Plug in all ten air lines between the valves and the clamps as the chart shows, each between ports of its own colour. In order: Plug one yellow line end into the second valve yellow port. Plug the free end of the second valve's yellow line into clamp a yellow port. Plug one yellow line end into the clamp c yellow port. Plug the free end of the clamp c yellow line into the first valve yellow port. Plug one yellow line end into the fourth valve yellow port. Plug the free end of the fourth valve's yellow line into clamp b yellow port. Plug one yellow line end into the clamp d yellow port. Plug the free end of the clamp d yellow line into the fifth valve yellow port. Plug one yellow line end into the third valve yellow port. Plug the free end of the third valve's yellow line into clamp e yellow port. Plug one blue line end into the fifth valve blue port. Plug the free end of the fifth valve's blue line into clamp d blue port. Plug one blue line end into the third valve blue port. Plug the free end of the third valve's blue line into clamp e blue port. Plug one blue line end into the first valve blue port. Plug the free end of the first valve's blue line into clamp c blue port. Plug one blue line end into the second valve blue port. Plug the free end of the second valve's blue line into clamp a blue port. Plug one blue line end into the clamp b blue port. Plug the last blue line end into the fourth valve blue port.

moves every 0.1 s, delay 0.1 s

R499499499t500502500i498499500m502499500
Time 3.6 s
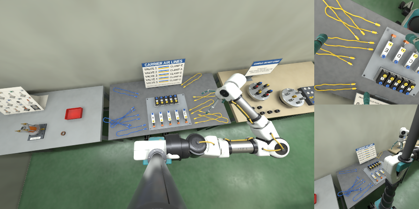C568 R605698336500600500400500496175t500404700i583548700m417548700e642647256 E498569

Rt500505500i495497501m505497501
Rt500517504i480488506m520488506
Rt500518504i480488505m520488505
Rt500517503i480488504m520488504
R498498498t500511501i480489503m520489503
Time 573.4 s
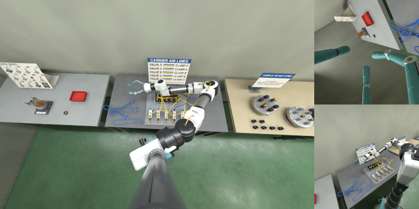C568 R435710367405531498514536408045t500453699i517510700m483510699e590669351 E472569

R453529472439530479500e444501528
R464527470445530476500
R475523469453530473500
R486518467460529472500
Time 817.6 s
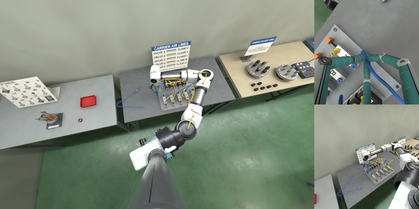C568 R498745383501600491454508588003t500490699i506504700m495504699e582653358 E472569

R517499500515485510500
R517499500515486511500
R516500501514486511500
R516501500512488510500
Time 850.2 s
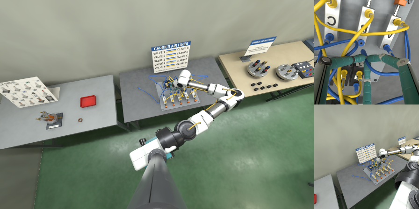C568 R535750393475596509403475504002t500490699i505504699m495504699e617654325 E472569

R504516495501500505500t500515494i481488491m518488491
R504516495501501505500t500517494i479487490m520487490
R502514496t500518493i477486489m522486489
R501511497
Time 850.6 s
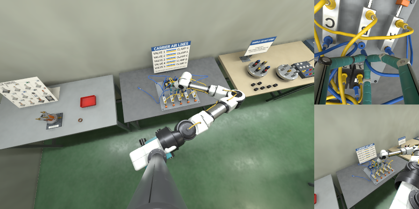C568 R536755392470595510405470504002t500490699i505504699m496504699e619655322 E472569

R500508498
R499507499
R499506499
R500506498
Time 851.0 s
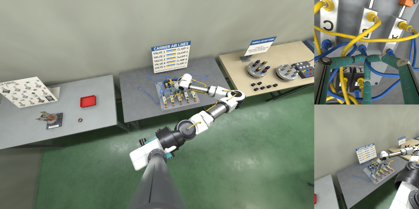C568 R536758392470595511405469504002t500490699i505504699m496504699e618655323 E472569

R500506498t500518493
hold
hold
hold
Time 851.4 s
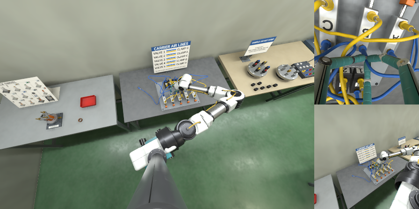C568 R536759392470595511405469504002t500491699i505504699m496505699e618655324 E472569

R500505497
R500506496
R500507496
R500508496
hold
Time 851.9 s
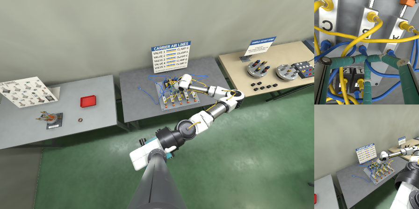C568 R536759392470595511405469504002t500491699i505504699m496505699e618655324 E472569

hold
R500507497
hold
hold
R500508497
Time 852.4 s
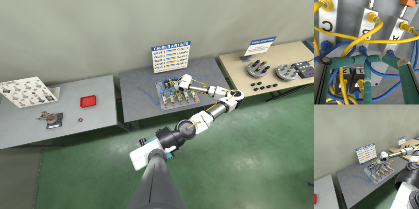C568 R536759392470595511405469504002t500491699i505505699m496505699e619655324 E472569

R500510497
R500511497
R500509497
hold
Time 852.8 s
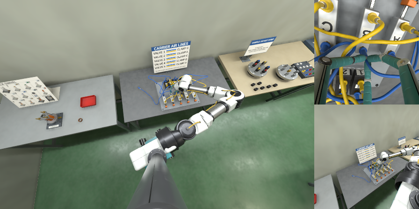C568 R537760392470595511405469504002t500491698i505505699m496505699e618655324 E472569

R499508497
hold
R499508497
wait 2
R499504498
R499501499
R499497499
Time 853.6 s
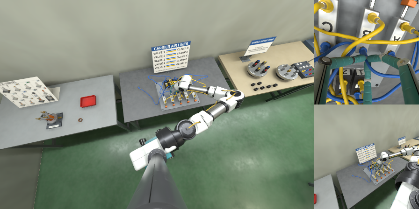C568 R537760392470595511405469504002t500491699i505504699m496505699e618655324 E472569

R499495500
R500495500
hold
hold
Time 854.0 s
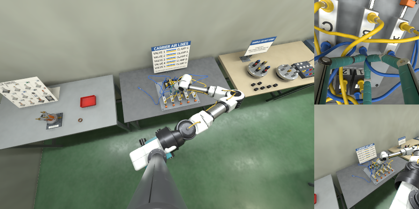C568 R536759391470595510405469505002t500490699i506504699m496504700e618655323 E472569

hold
Rt500495499i504502499m496502499
hold
Rt500496499i504503499m496503499
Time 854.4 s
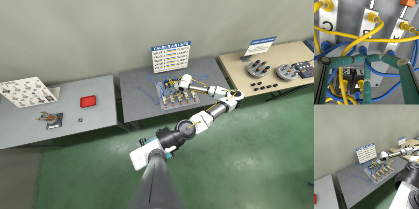C568 R536759392470595511405469504006t500488698i508504698m495505699e618655323 E472569

Rt500492501i506504500m494503500
Rt500490502i507504501m493503501
Rt500489502i506503501m492503501
Rt500490502i504502501m493502501
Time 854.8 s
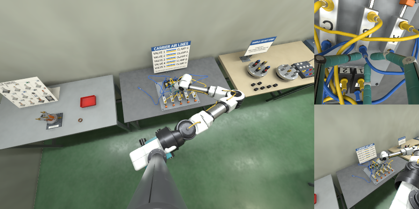C568 R536759392470595511405469505024t500478699i515509699m487509699e618655323 E472569

Rt500491501
Rt500491500
Rt500492500
Rt500491500
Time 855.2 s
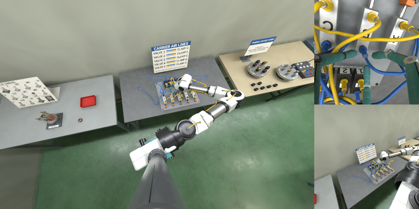C568 R537759392470595511405469505035t500468700i517510699m484510700e618655323 E472569

Rt500491500
Rt500491500
Rt500491500
R499493499t500493500
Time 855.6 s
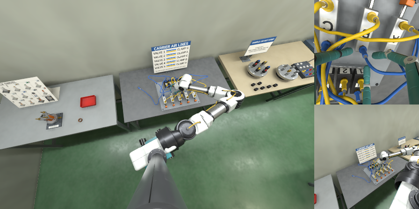C568 R537759392470595511405469505041t500458700i517510699m483510700e618655323 E472569

R499483499
R499472499
R500464498
R500457498500499500500
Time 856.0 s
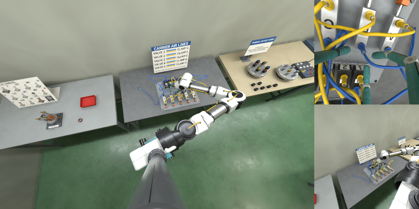C568 R536751392470595511405469505043t500455700i517510699m483510700e620655321 E472569

R500452499
R500447499e504501490
R499443499e503501493
R499441498e502501494
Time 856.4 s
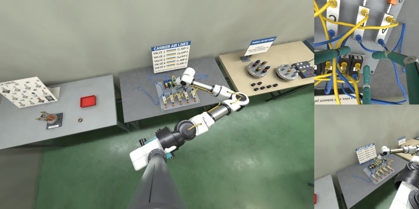C568 R537737392469595511405469504044t500454700i517510699m483510700e621654318 E472569

R499440499e501499498
R499446499
R500457498
R499470498
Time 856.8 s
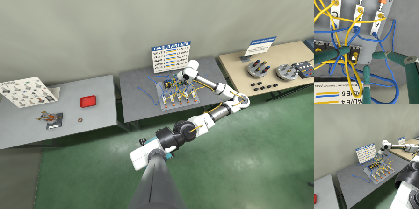C568 R536718392469595511405469504045t500453700i517510699m483510700e622654317 E472569

hold
R499493498
hold
hold
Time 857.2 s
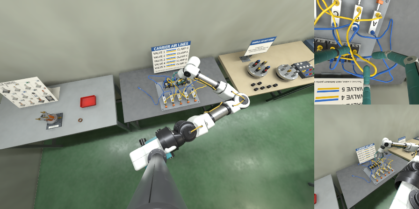C568 R536712392469595510405469504045t500453700i517510699m483510700e621654318 E472569

hold
hold
hold
hold
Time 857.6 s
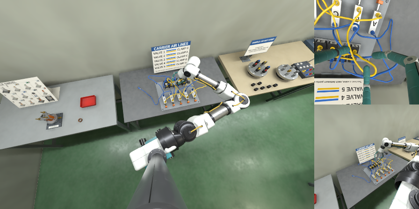C568 R536712392469595510405469504045t500453700i517510699m483510700e621654318 E472569

hold
hold
R498494498499498497500
R496488498497496493500
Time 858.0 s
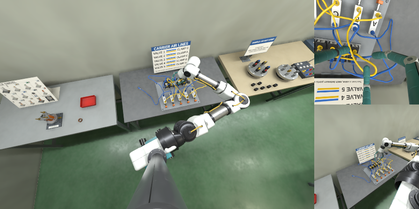C568 R536712391470595510405470504045t500453700i517510699m483510700e621653318 E472569

R493480498496494489500
R489476498494492486500
R482476498495488485500
R474481499496484487500
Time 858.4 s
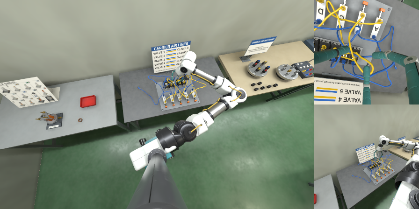C568 R534706391484599502401484496045t500453700i517510699m483510700e614648329 E472569

R466489501498480490500
R462495503499478494500
R459500504501478496500
R458501504501478497500
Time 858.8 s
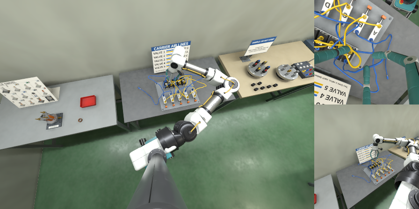C568 R523703392493600498404493472045t500453700i517510699m483510700e603643342 E472569

R457502504501477497500e469489526
R457502504501477498500e467488525
R457502504502477498500
R458502503502477498500
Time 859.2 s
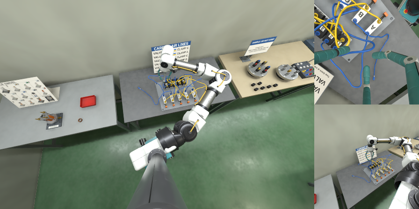C568 R510704393497600497414496450045t500453700i517510699m483510700e594640349 E472569

R458502503503477498500
R458502504503477498500
R458502504502477499500
R458502504502477499500
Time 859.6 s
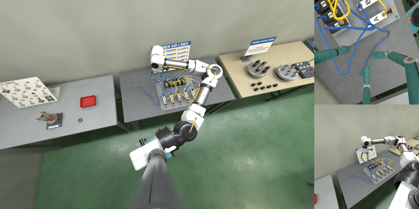C568 R495706395500600500433500426045t500453700i517510699m483510700e578637359 E472569

R459503504502478499500
R460505504503478499500
R463508503503477499500e469500511
R466511504503477500500
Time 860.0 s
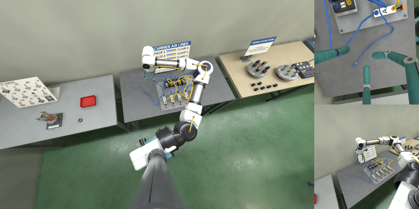C568 R483707397502600502453502412045t500453700i517510699m483510700e569637363 E472569

R470515505502477500500
R473519505501477500500
R476523507501477500500
R478526507501477500500
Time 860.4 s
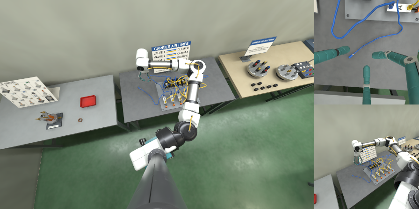C568 R472714400501600504482504402045t500453700i517510699m483510700e557639367 E472569

R481530507501477501500
R483532507501477501500e487515504
R485534507501477501500
R485533508501477500500
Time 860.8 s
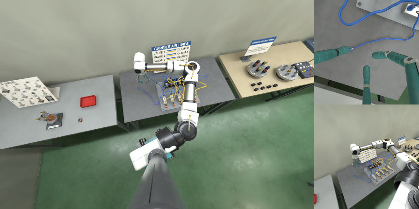C568 R465725403500600504510504401045t500453700i517510699m483510700e552644368 E472569

R485534508500477500500
R485534508500477500500
R486535508500477500500
R486535508501477501500
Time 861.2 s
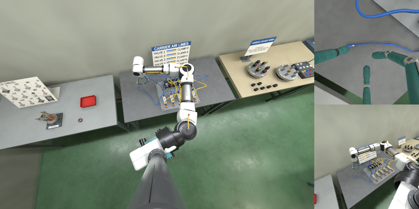C568 R460738406499600503537504407045t500453700i517510699m483510700e545651369 E472569

R485534508501477501500e483516501
R485534508501477501500
R485534508501477500500
R485534508500478500500
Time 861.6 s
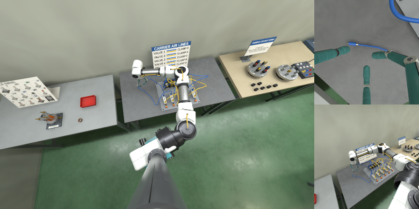C568 R455750410497600503561504421045t500453700i517510699m483510700e539656370 E472569

R485536507500478500500
R486538507500479500500
R489541505501483500500
R492541503501488501500
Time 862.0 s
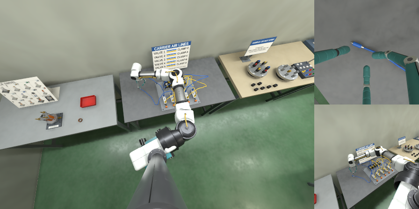C568 R451762412497600502577503437045t500453700i517510699m483510700e532662369 E472569

R496538501501493501500e486521496
R499532500
R500521499
hold
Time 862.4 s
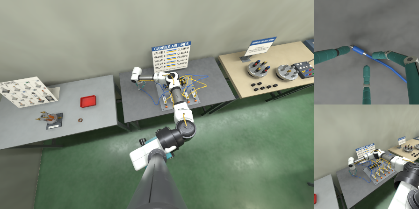C568 R450776413497600502583504444045t500453700i517510699m483510700e527671367 E472569

hold
hold
hold
R500502498
R500506498
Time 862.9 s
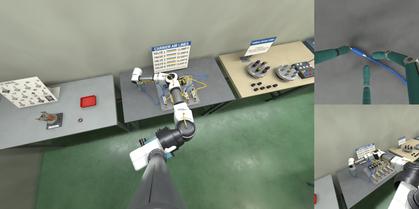C568 R450777413496600502582504443045t500453700i517510699m483510700e527671367 E472569

R500509497
R499508498501500500500
R499507498
R499505499
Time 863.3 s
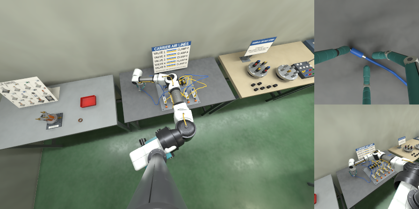C568 R450780413496600503582505443045t500453700i517510699m483510700e527673367 E472569

hold
hold
hold
hold
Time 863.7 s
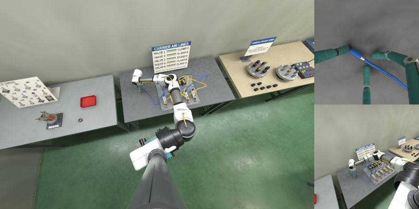C568 R450781413496600503582505444045t500453700i517510699m483510700e526674367 E472569

R500500498
R500500498501500501500t500501500
hold
R501500498501500501500t500502499
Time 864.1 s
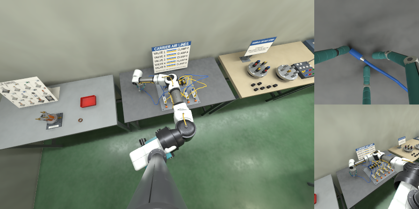C568 R450781413495600504582506444045t500453700i517510699m483510700e526674367 E472569

hold
Rt500502500
Rt500501501
Rt500500502
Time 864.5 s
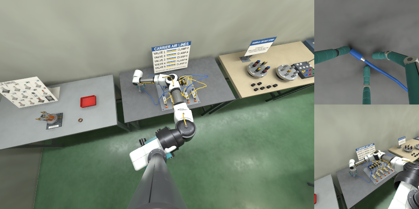C568 R450781413495600504582507444044t500454699i517510699m483510700e528674367 E472569

Rt500499501
Rt500499501
Rt500500499i495497501m505497501
hold
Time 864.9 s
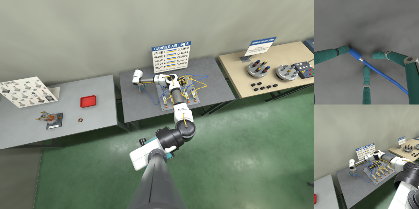C568 R450781413495600504582507444045t500452701i517510700m483510700e528674367 E472569

Rt500502498i494497500
Ri493496499m505497501
Ri493496499m505497501
R499500499500500500500m505497501
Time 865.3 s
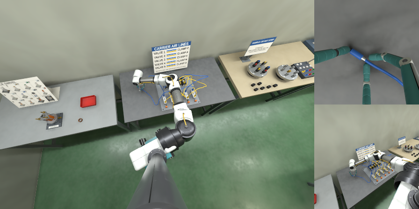C568 R450781413495600504582507444031t500454698i507505700m490506701e528674367 E472569

Rt500500502m507496499
Ri499499500m510495497
Rt500501502m510494496
Rt500500502m506496497
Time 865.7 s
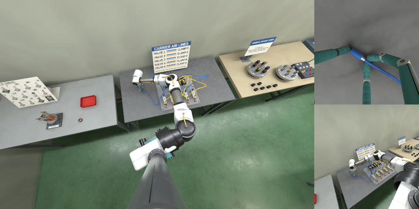C568 R450781413495600504582507444026t500453700i507503700m497501700e527674367 E472569

R500499498t500501500m500501499
Rt500501498m498503500
Rt500498498m497503501
Rt500498498
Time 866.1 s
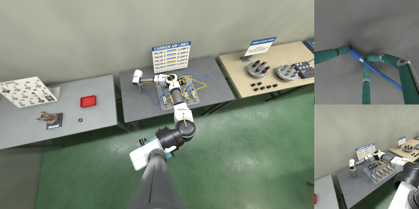C568 R450781413495600504582507444027t500453699i507503700m495502699e528674367 E472569

Rt500499498
R500498498501500502500t500501499i498500499
R500498498503500504500t500502501i498500499
R502497498506500508500
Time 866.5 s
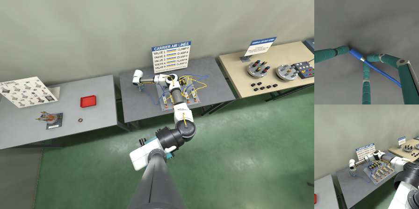C568 R450781413493600505582509444028t500452698i505503699m494503700e530674367 E472569

R502497497508500511500i499500500
R503497497510500515500i501500500
R503498496511500517500
R504500496512500519500
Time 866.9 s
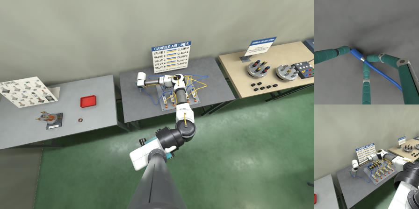C568 R450781414478596516579527446028t500453699i506503699m494503700e543675367 E472569

R503500495513500519500
R503500495513500520500i499500500
R503500495513500520500
R504501495513500520500
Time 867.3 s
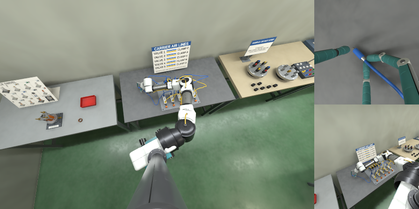C568 R449781414460587528572549450028t500453699i506503699m494503700e555680364 E472569

R504501495513499519500
R503501495512499518500
R503502496511499516500
R502502497509500513500
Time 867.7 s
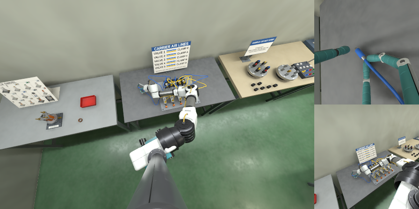C568 R449780413441570540558572460027t500453699i506503699m494503700e570695353 E472569

R502501497507500510500
R501500498
hold
hold
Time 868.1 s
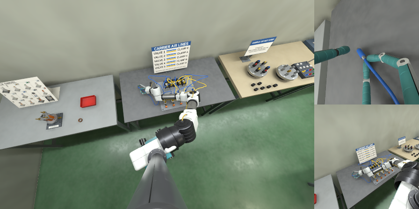C568 R449780413435562544551578465027t500453699i506503699m494503700e573702347 E472569

hold
hold
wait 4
R499498499
hold
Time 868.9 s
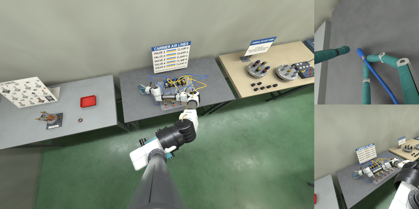C568 R449780413435562544551579465027t500453699i506503699m494503700e573702347 E472569

R499498499501500500500
hold
hold
Rt500509501
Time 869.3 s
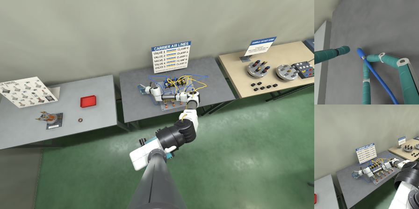C568 R449780413435562545551579465027t500453699i506503699m494503700e573703347 E472569

Rt500505502
Rt500505502
Rt500506501
Rt500508500
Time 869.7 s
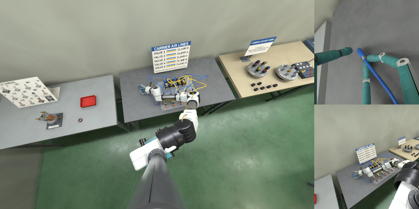C568 R449780413435562545551579465022t500462701i506503699m494503700e573703347 E472569

Rt500509500
Rt500508500
Rt500508500
Rt500508500
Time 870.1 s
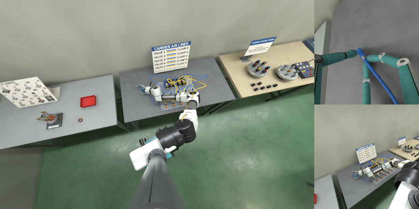C568 R449780413435562545551579465015t500472701i506503699m494503700e573703346 E472569

Rt500508500
Rt500508499
Rt500509499
Rt500509499
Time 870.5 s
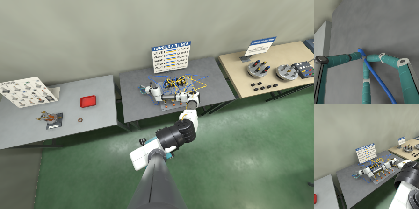C568 R449780413435562545551579465008t500482701i506504699m494503700e573703346 E472569

Rt500508499i499499500m501499499
Rt500509499i499498500m502499499
R500496499t500510497i499496499m503498498
R500494499t500512497i498495499m503496498
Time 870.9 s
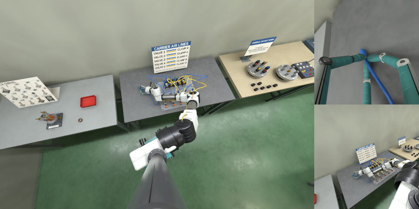C568 R449780413435562545551579465005t500489701i506505700m494505700e573703347 E472569

R500492499t500512496i497493498m503494498
R499493499i496492497m503492497
Rt500509496i496490496m503489497
hold
